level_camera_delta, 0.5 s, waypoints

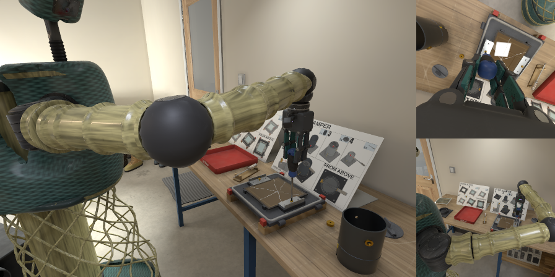R 270 320 713, 0 100 0, -51 0 86, 31. Base. Camera 568, -2 33 94, 100 6 0

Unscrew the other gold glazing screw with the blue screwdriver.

R501493500500532500491 B500500500
